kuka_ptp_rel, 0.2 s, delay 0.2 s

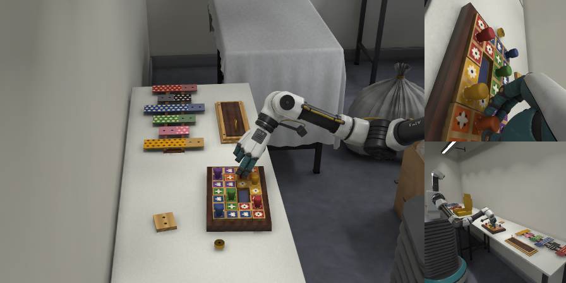R joints 30 43 89 75 -79 -79, 561 -397 58, 43 -7 -90, 28 96 6, 16, tips 15 31 125, 25 61 125, 6 62 125, -10 43 56, -22 41 51. Torso joints 270. Base. Camera 573 1052 1034, 5 -85 -52, -100 -5 -1

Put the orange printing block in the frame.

PTP_REL {A1 -0.03, A2 0.02, A3 0.05, A4 0.01, A5 0.01, A6 0.03}
GRIP(37.5)
SET_thumb({thumb_x -0.1, thumb_y -6.8, thumb_z 0.0})
SET_index({index_x -0.5, index_y 7.0, index_z 0.0})
SET_middle({middle_x -0.1, middle_y 7.1, middle_z 0.0})
SET_ring({ring_x 0.4, ring_y -0.5, ring_z 5.0})
SET_little({little_x 0.6, little_y -2.0, little_z 4.0})
